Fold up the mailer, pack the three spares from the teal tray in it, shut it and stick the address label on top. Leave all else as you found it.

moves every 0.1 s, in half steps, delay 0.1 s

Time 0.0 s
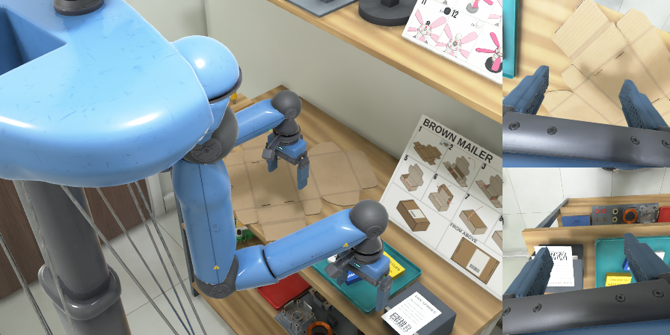C540 R543782471500600500428500569094e468748460 L506782568500600500428500569094e430738546

hold
B501503498
B502512493
B504524485
B507535478
B510544472
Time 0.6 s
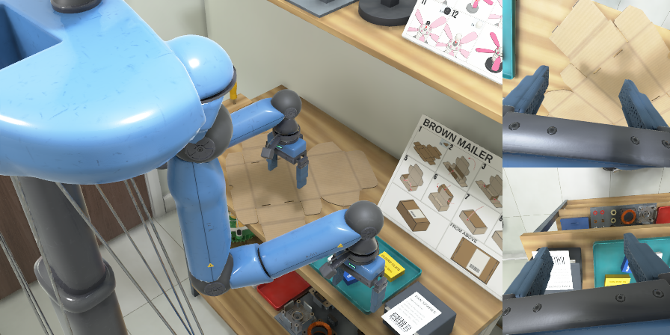C540 R539782472499600500430499571094e464748463 L505782570500600500430499571094e429738550

B512552468
B513558464
B513561461
B514561460
B514560461
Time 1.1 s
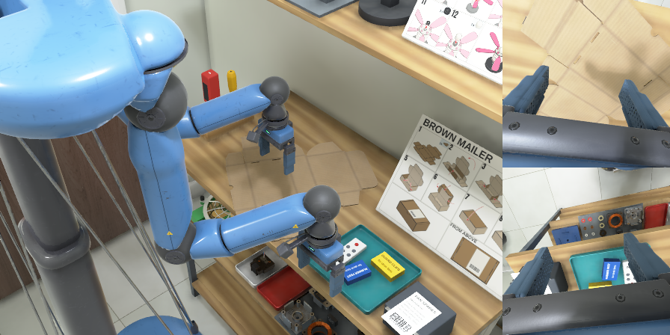C540 R518782484500600500440500580094e445748483 L499782585500600500440500580094e421738574

B513557463
B511552466
B509545471
B508536477
B506526484
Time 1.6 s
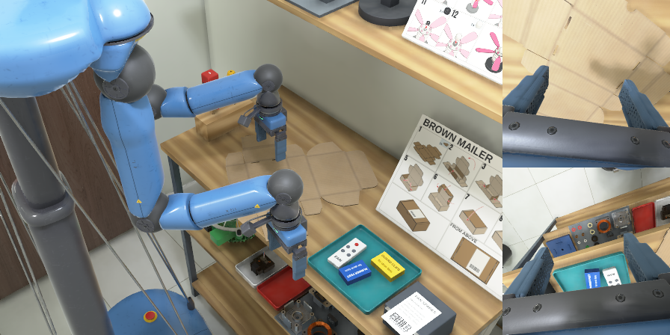C540 R502781496500600500451500587094e428748506 L495782600500600500451500587094e417738599

B503514491
hold
hold
hold
hold
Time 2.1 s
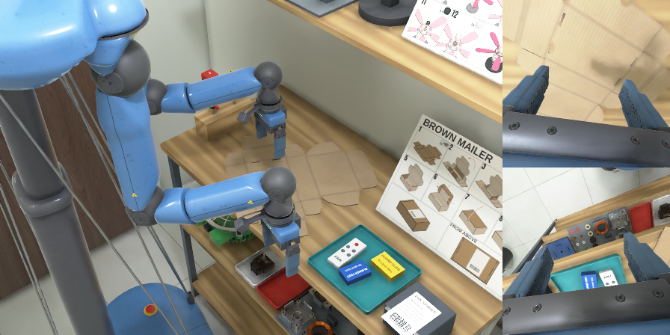C540 R499782498500600500453500588094e425748511 L495782601500600500453500588094e417738605

hold
L498500506
hold
hold
hold
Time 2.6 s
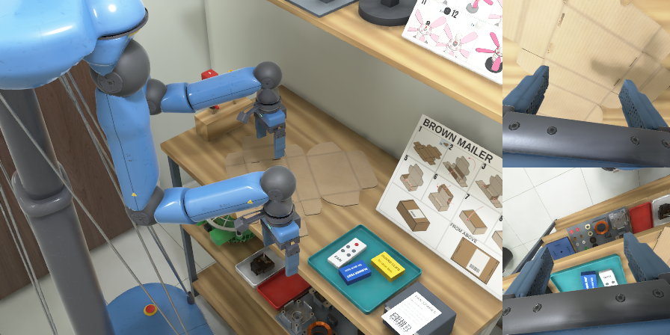C540 R499782499500600500453500588094e425748511 L495782602500600500453500588094e417738605

hold
R500506500e500508500 L500506500e500508500
R499520502e500520500 L499520502e500520500
R499528502e500530500 L499530502e500530500
R500524500e500528500 L500526500e500528500
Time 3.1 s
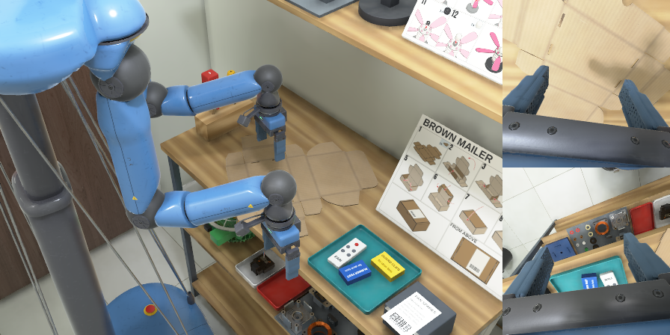C540 R499785498500600500453500588094e425750511 L495785602500600500453500588094e417740605

R500512500 L500512500
hold
hold
R498500499 L498500499
hold
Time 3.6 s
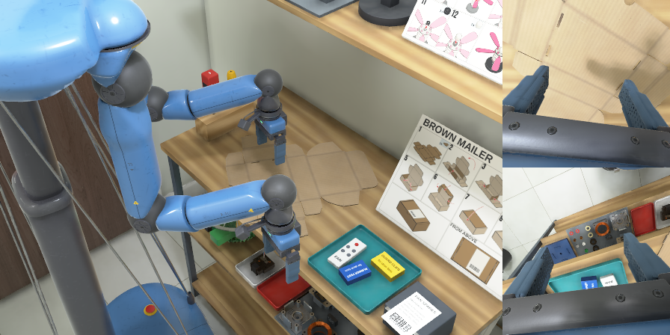C540 R499787498500600500453500588094e425753511 L495787602500600500453500588094e417744605

R498500506500500500460 L497500503500500500460
R489504540499506496460 L479504531500506500460
R475508582500512492460 L459508565500514500460
R465508604502516494500 L446510583500516500460
R464506608502516501500 L443510586500516500460
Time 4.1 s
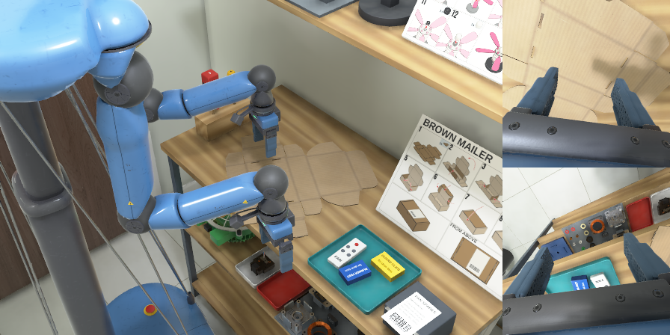C540 R496789510503600499459502591089e419753511 L489788611500600500459500591065e412746607

R466508607503516503460 L443510584500516500460
R469510605503516503460 L448510581500516500460
R469510605503516505460 L449510579502516501472
R469510605501516504461 L449512579502516501500
R469516605501516502500 L449524577501516502500
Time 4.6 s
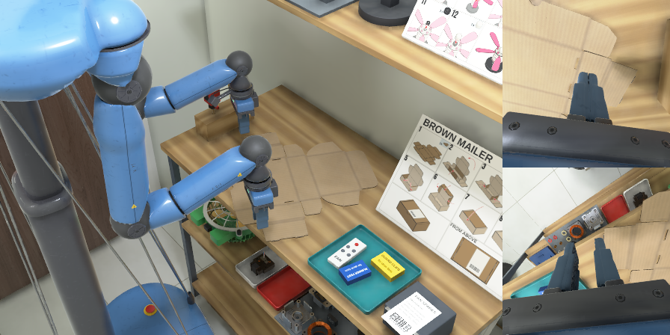C540 R487791539501600499473501596017e416753507 L474791634500600500474500597000e400750613

R470526602502516501500 L454540570499516502500
R477554575502512501500 L470562548500510500500
R486582544 L485580523
R495588519 L494578507
R501578504 L500564500
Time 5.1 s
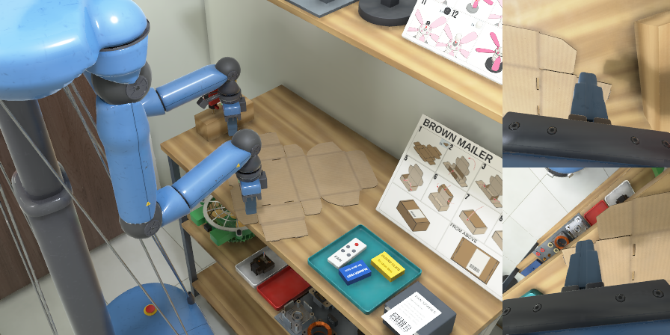C540 R480806559500600499483501598000e421753507 L466807648500600499483501599000e393751614

R502546501 L501538498
R500514500 L500512500
hold
hold
hold
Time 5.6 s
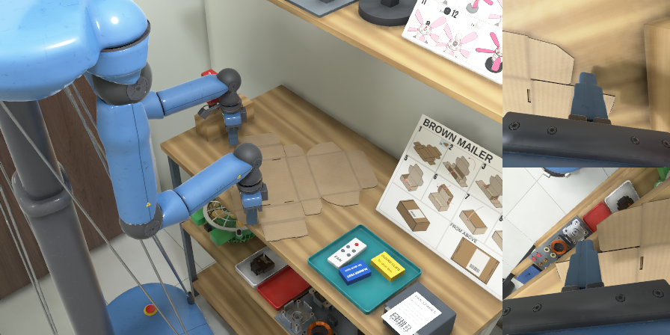C540 R481814559500600500483500599000e421753506 L466814648500600500483500599000e393751614

hold
R500520500500502500500 L502520499500502500500
R498540499500504500500 L504540499
R498534499 L502534499
R499518502 L501518498502500499500
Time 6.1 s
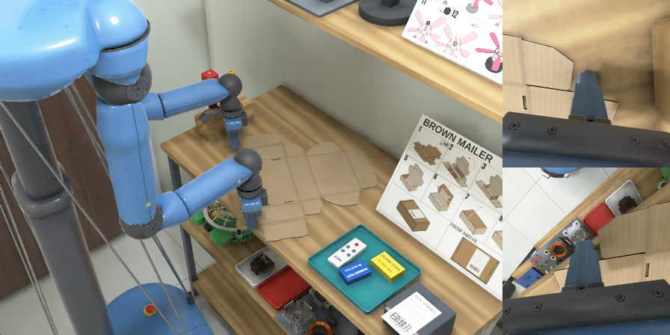C540 R480820559500600500485500599000e421753506 L466820648500600500484500599000e394751615

R499508510496500499500 L501508490504500499500
R499506520494500498500 L501506480506500502500
R498506522 L503506480
R499502520499500502500 L504504487502500501500
R500490516496500501500 L503490490504500501500
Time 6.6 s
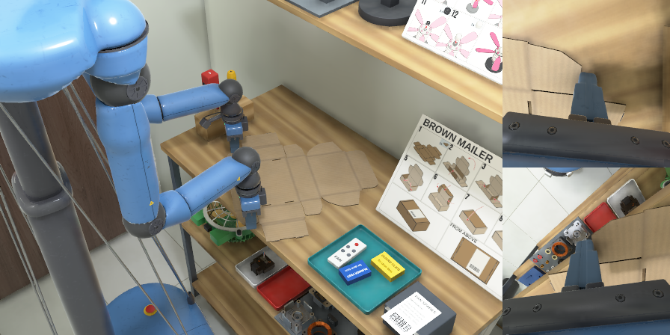C540 R480820561501600496485504599000e423753508 L467820645499600504484496599000e394751613

R500474516494500498500 L503476488506500502500
R499464518496500499500 L500468484504500501500
R499470518498500499500 L498474483502500501500
R499506502506500500500 L497508497494500498500
R504536487516500502500 L494542513486502498500
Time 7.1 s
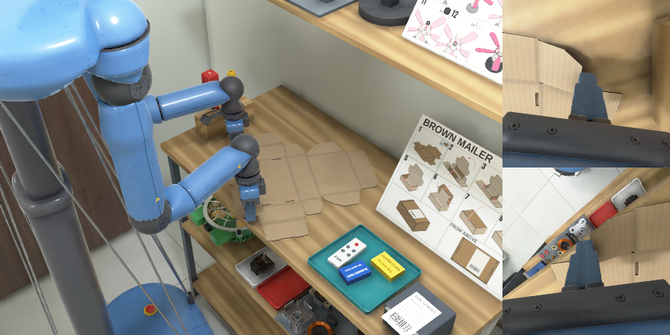C540 R480815563502599489485511598000e426753510 L467814644499599511484489598000e392752612

R503532497 L497536503488502499500
R499508512506500502500 L503508490494500498500
R498484516 L502484484
R496468522 L502470478
R497462526504500499500 L501466473496500499500
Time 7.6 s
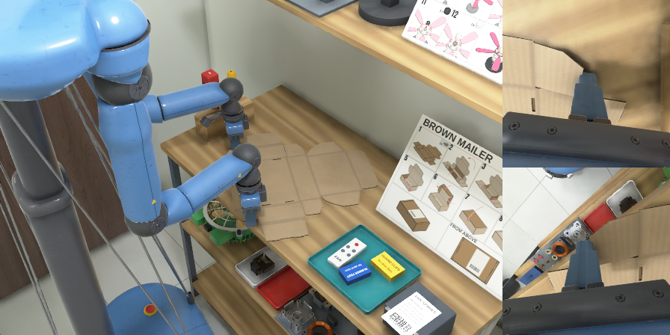C540 R480818563500600495485505599000e424753508 L467817644500600505484495599000e393751613

R497466532506500500500 L502470469494500500500
R496472538508500500500 L502478463492500500500
R496480543508500500500 L503486459492500500500
R495492548 L505496454
R493494548504502501500 L510496455496500499500
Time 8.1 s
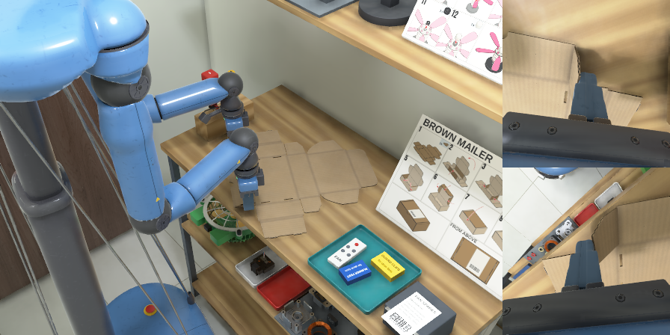C540 R479810571500600499484501599000e426753511 L468810636500600501484499599000e392752612

R490502549510500503500 L510502451492500498500
R490512549516500502500 L508510450486500498500
R492524543516500502500 L505522454484500498500
R494532538514500502500 L506532462484500498500
R497534526510500501500 L504538476488500497500
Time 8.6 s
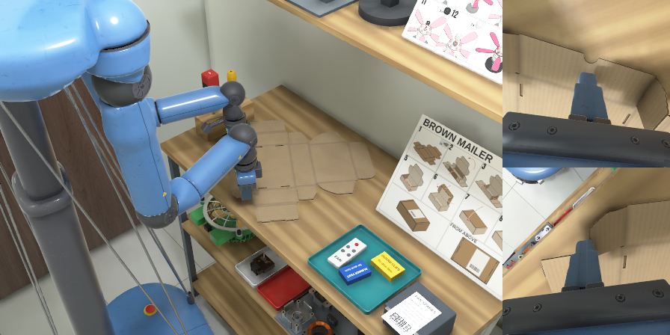C540 R476814584498599510485490598000e429753515 L470814623501600491484509598000e391752610

R500532515506500500500 L503534488494500498500
R500522506 L500522494
R498504499 L500502500
R501474490498500501500 L498476508502500501500
R503450480492500500500 L497452518508500500500
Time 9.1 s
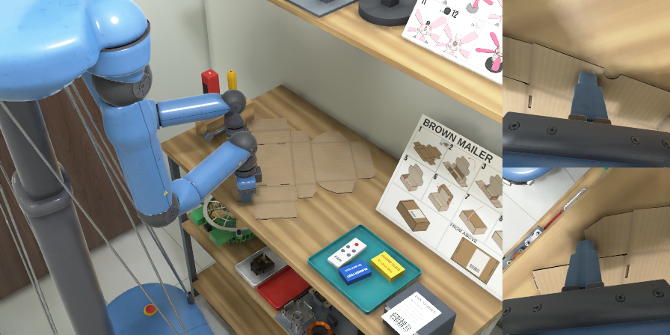C540 R476819586498599513485487598000e429753515 L470819620502599487484513598000e392752610

R505440466488500497500 L495440532512500501500
R506440456488500499500 L492438543512500503500
R505448460486500498500 L491446539512500503500
R501462473486500498530 L493462525512500501530
R497482495492500500500 L497482503510500501500
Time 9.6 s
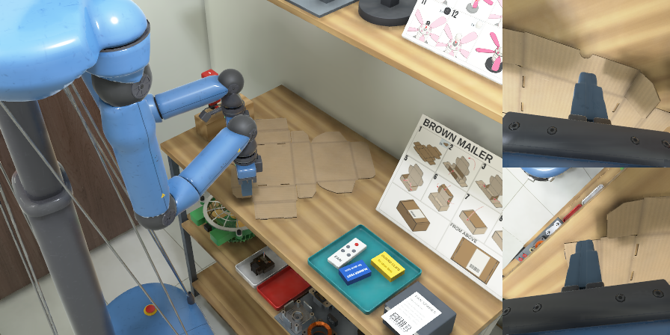C540 R477803577500600503485497599000e428753514 L469803629501600498484503599000e392752611

R497496512 L499496487504500501500
R497502512 L501502488
hold
hold
hold
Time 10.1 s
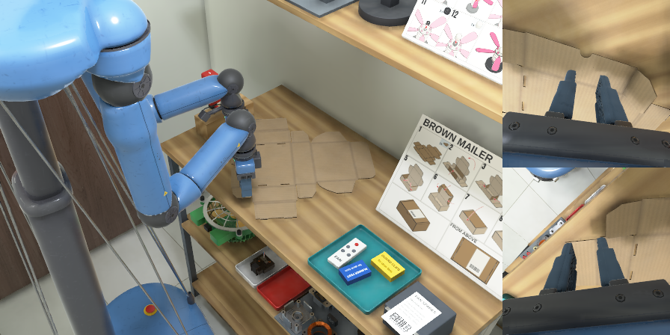C540 R477802579500600500485500599030e429753515 L469802628500600500484500599030e391752610

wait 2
R539522501500508500470 L510520532492508500470
R579542499500514500500 L518542563484516500500
R589548500500516500500 L520548570482518499500
R579546501498516499500 L519546559484516498500
R550548499499510498500 L511546534492510498500
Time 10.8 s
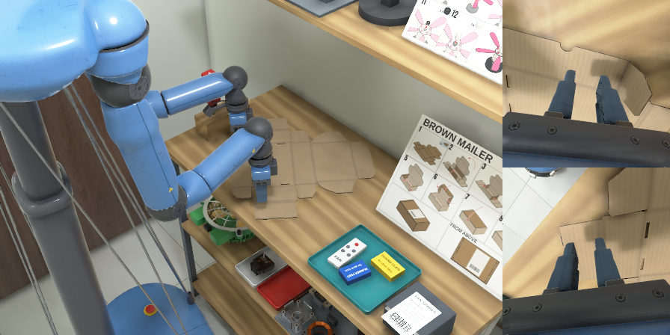C540 R490809579499600500493499600018e435752521 L472810638500600490494510599030e397750615

R523548498501504498500 L501546513
R505536497 L496534499
R499522498 L499520498
R500512500 L500510500
L501510498
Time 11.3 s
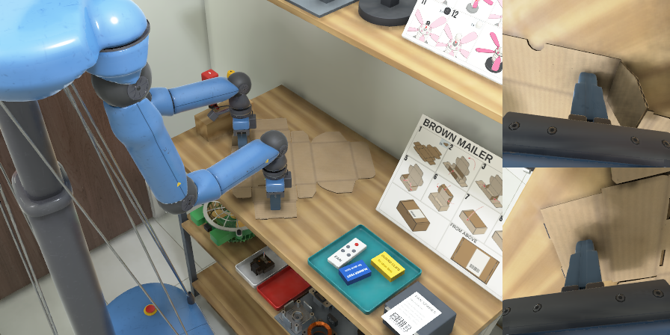C540 R497820578500600500498500600000e440751524 L473819643501599487498513599000e401749618

R504510495499498502500 L500510492498496501500
R511510489500496500500 L498510483498494501500
R521510477498490499500 L497510466499490502500
R530510467498486499500 L495510451499486502500
R540510459500482500500 L494512438498482501500
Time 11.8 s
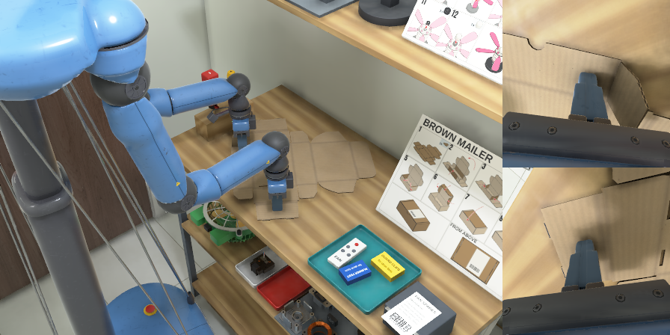C540 R499820577500600500494500600000e440751524 L473819641501599487494513599000e400749617

R546510455500478500500 L495512428498478501500
R549510451498476499500 L497512422498476501500
R550510454498476499500 L497512420496476501500
R549510458500476500500 L499512423496476501500
R546510463500476500500 L498512425496476501500
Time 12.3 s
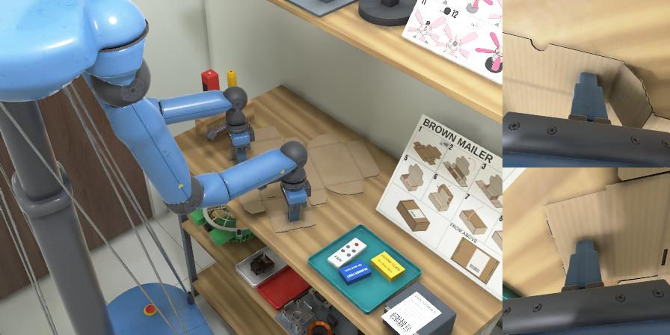C540 R511820566500600500474500597000e445751523 L472819623504599488474512596000e394751611

R538510467498480499500 L498512433498480501500
R533510472498484499500 L499512444498484501500
R526510480500490500500 L500512456496488501500
R516510488500494500500 L498512470496492501500
R508506492498496499500 L498512483
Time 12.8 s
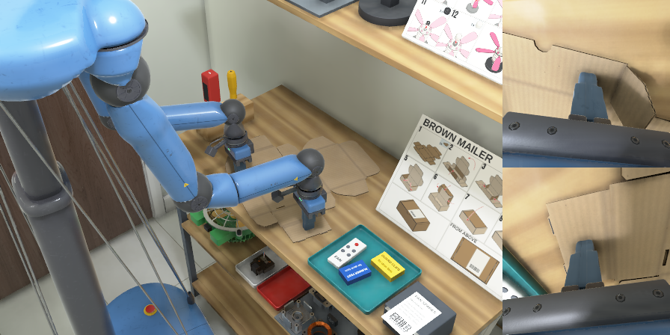C540 R520820558500600501458499591000e450749523 L473819609506599489458513590000e390752608

R505500495
R502482499 L498510493
R494464498
R454466485
R414482474
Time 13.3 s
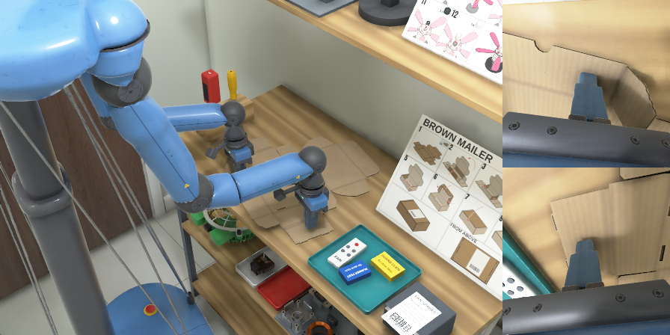C540 R520816557500600500457500590000e449750522 L473820607506599488457513589000e390752607

R404498471
R415506476
R450508486
hold
hold
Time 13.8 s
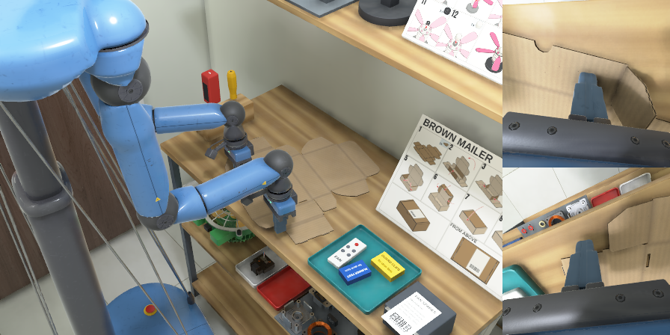C540 R499814551500600500457500590000e430753513 L473820607506599488457514589000e390752608

hold
R500500500 L497510495500500500500
hold
R495512503500502500500
R489532509500506500500
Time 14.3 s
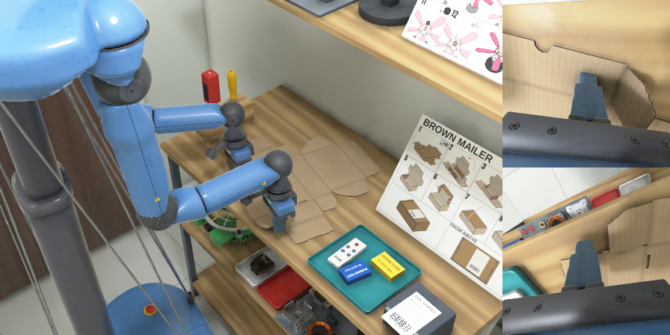C540 R499814551500600500457500590000e430753513 L473820607507599488457513589000e390752607

R489536511500506500500
R493526509498504499500
R495512509497502497500
R494504515497500497500
R492496521
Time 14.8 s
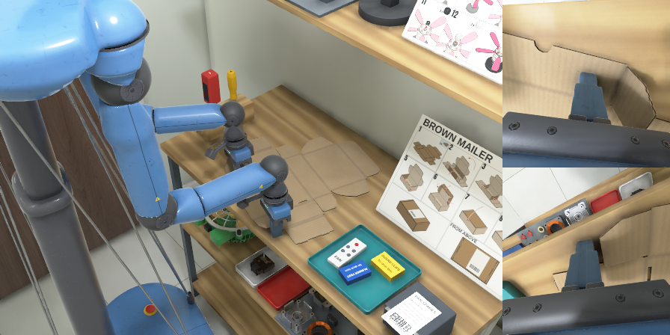C540 R497820553501600498461502592000e429753513 L473820607507599489457513589000e390752607

R492480521
R494464521
R491464525504500501500
R490468530
R488474534505500504500
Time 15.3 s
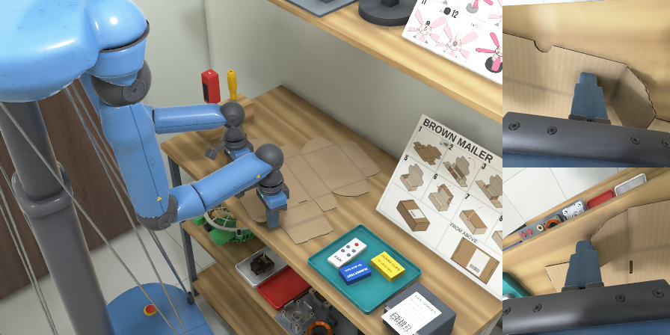C540 R495814558501600498460503592000e429753513 L473820607506599489457513589000e390752607

R485482539
R484490543
R483498545506500502500
R481508547511500505500
R481518545515500506500
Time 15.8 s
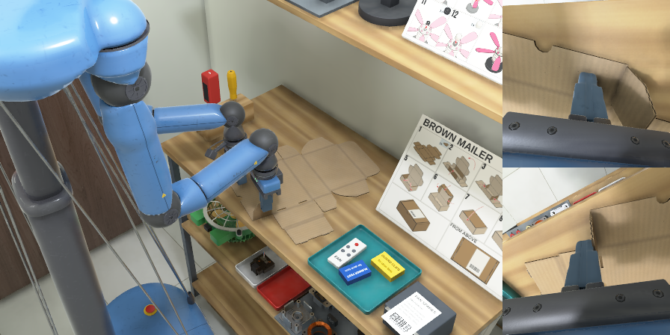C540 R490810569500600501460499592000e431753515 L473820607506599488457513589000e390752607

R485530539515500506500
R488536530511500505500
R493536519507500504500
R497528510 L496492507499502502500
R501514502502500501500 L496460522501506502500
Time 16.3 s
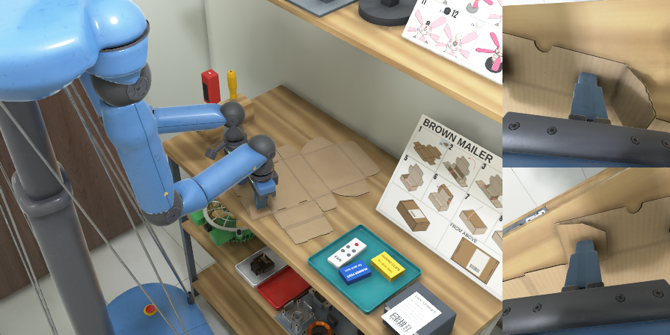C540 R486818578495599512460487591000e432753516 L473820607506599488457513589000e390752607

R502508501 L494430538505506504500
L484418551513504506500
L473438567515502506500
L465474582515500506500
L471512569511498505500
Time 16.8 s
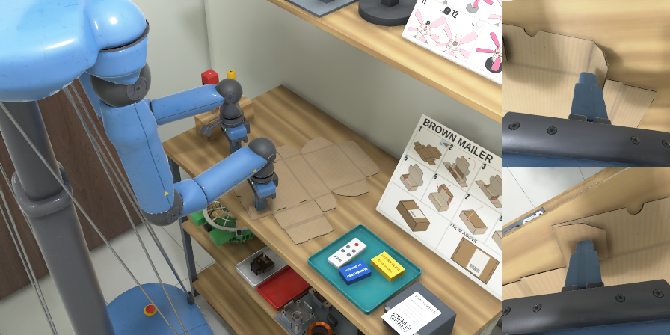C540 R486819578494599513461486591000e432753516 L469804618503600495460505592000e389752608

L485542531
L505542491501500502500
L521518456
L529506442496500499500
L525510447489500495500
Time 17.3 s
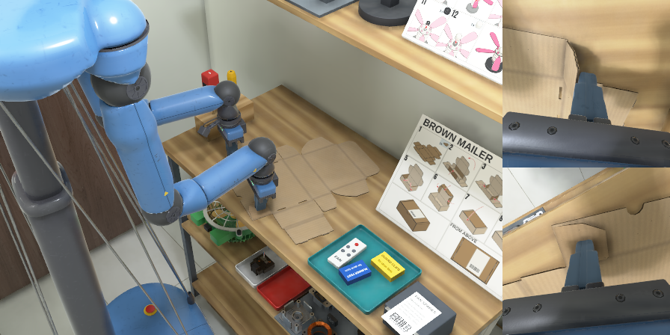C540 R486819578494599512461486591000e432753516 L467810622500600500460500592000e388752608

L521520456485500494500
L519530462485500494500
L514536471489500495500
L509536484493500496500
L504528493
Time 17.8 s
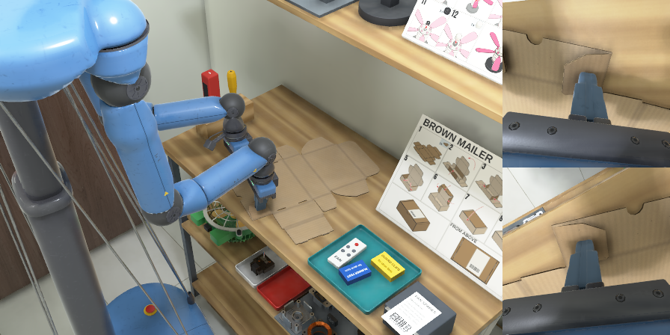C540 R486819578494599512461486591000e432753516 L472816610505599490460511591000e390752608

L502516499498500499500
R503494497 L501496502500500500500
R505470491494500498500 L497472510505500504500
R512446478491500495500 L491446525509500505500
R517436461489500495500 L483436539511500505500
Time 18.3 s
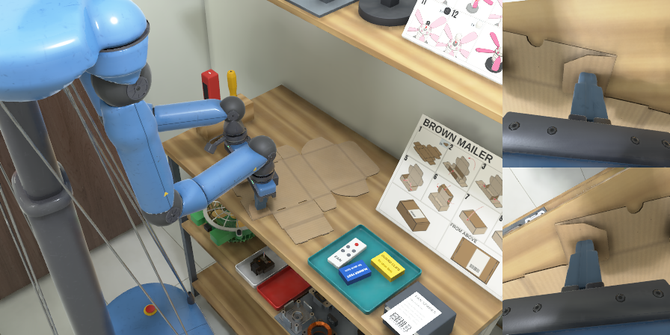C540 R487816577495599511461488591000e432753516 L472816610505599489460512591000e390752608

R530446450487500494500 L495444546511500505500
R554466447487500494500 L525462551509500505500
R579490464491500495500 L559488543
R594514491 L582514525498500499500
R601526509 L594526514495500496500
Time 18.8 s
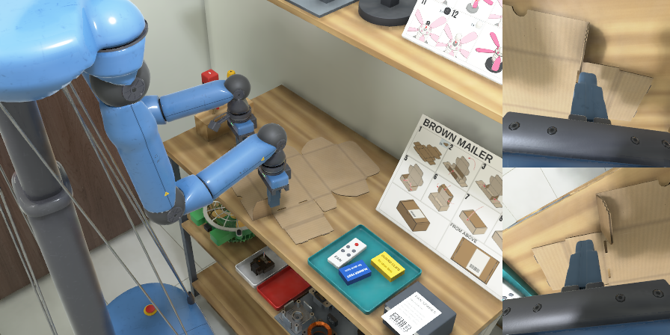C540 R499804566500600501460499592000e435753518 L476804622501600497460503591000e398751610

R602526514498500499500 L596528512493500496500
R576518511 L570522509495500496500
R532506505 L531508502
hold
hold
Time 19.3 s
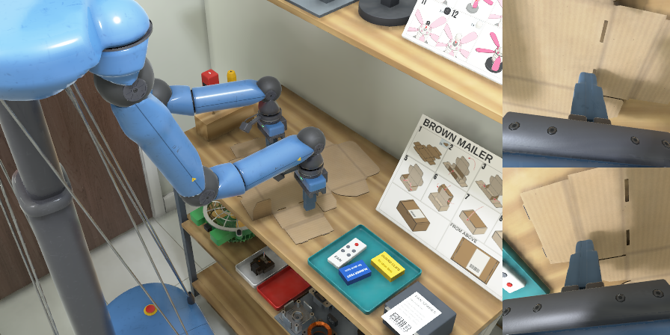C540 R521810568499600500460500592000e452748527 L497810625503600493460508591000e416744614

hold
hold
L504502501
R503502503 L504502501
R501502502 L502502501
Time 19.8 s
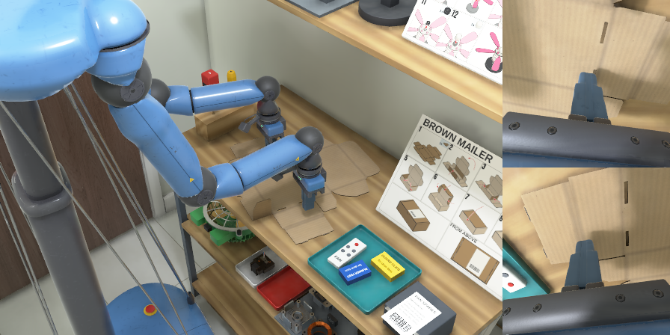C540 R520810568500600500460500592000e452748526 L496810625503600493460508591000e416744614

hold
hold
hold
R540510505 L538512504496500499500
R580520510 L574524510492500498500
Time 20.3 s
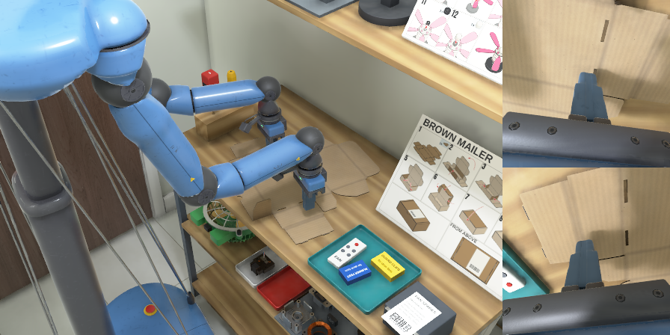C540 R520810568500600500460500592000e452748527 L497810625504600493460508591000e416743614

R586522511 L580522512492500498500
R570520509 L566520508494500498500
R536510506 L536510504
R508498500
L494496498501500498500
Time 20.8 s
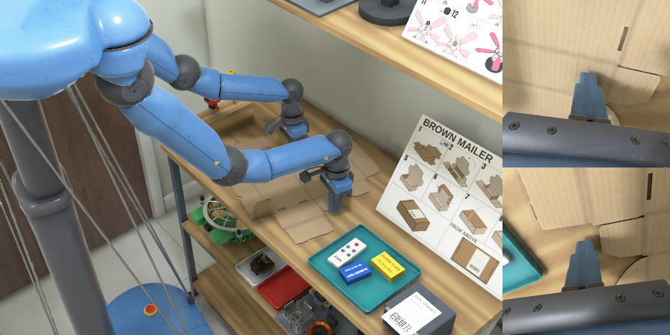C540 R538815571499600500460500592000e469739534 L514816627505599487460513591000e438728619

hold
hold
hold
hold
R502502501
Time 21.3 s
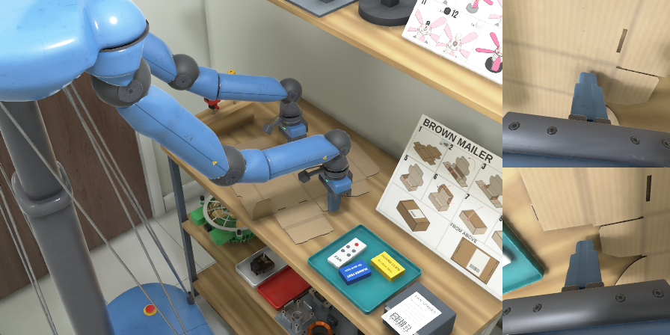C540 R538815571500600500460500592000e469739534 L513815627505599488460514591000e437728619

hold
hold
hold
hold
R500520500 L500516500
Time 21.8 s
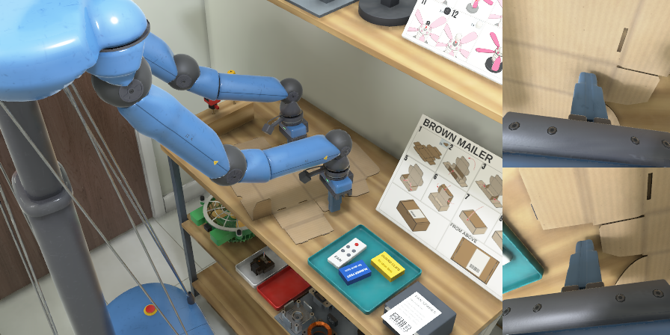C540 R538815571500600500460500592000e469739534 L513815627505599488460513591000e437728619

R500538500 L501530498
R500534500 L501526498
R500518500 L502514501
R497508510495500496500 L498512501
R493508517491500495500
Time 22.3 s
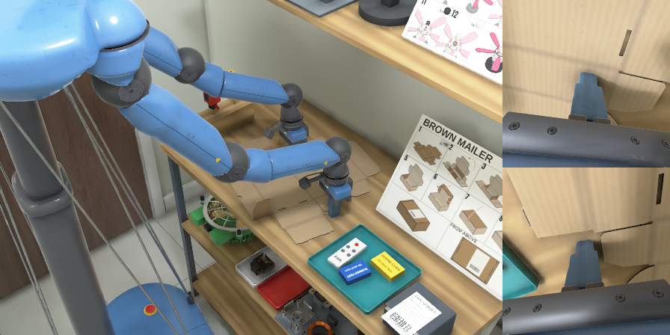C540 R538821571500600500460500592000e471738535 L514819627506599488460513591000e442723620

R493508519494500498500
R493504517498500501500 L498512499
R494492513496500499500
R497476510494500498500
R497468512492500498500
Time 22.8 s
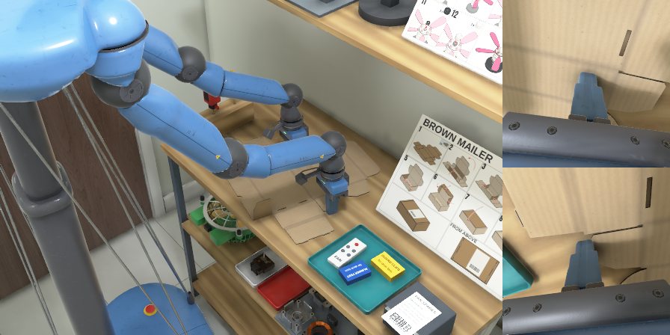C540 R537820573503600494460507591000e470737538 L514820627505599488460513591000e442723620

R497474512495500496500
R503506497504500501500
R512536480511500505500
R507536490511500505500
R500518508507500504500
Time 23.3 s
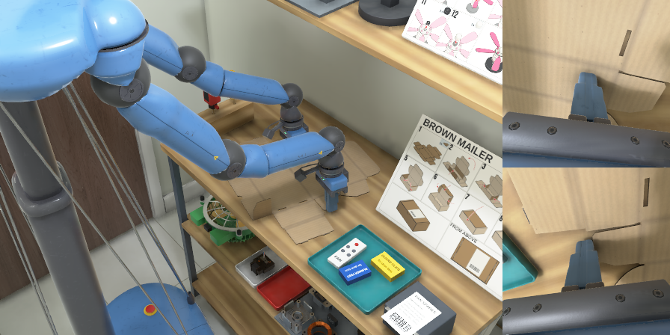C540 R537819572503600494460507591000e470738537 L514820627505599488460514591000e442723620

R495492517
R495474519
R494466523502500501500
R490466528506500502500
R488470536
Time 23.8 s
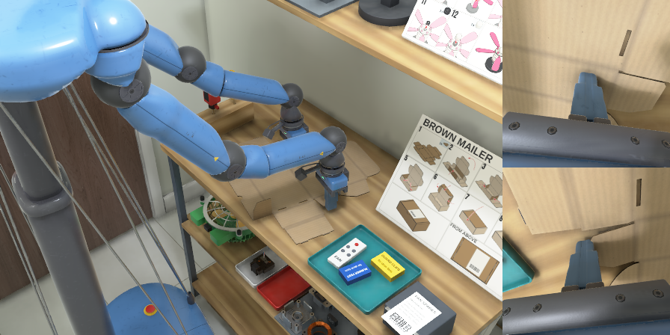C540 R536815575502600497460504592000e469738537 L514820627505599488460513591000e442723620

R484478541505500504500
R483490547
R480504549503502503500
R482506549507502504500
R482514549513500506500
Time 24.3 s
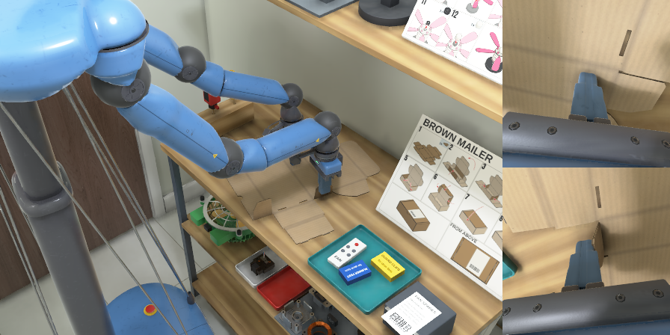C540 R532810585500600500460500592000e468738540 L514820627505599488460513591000e442723620

R484526543515500506500
R486534536513500506500
R491538525509500505500
R496536513508500502500 L498508501
R500524506 L493490509
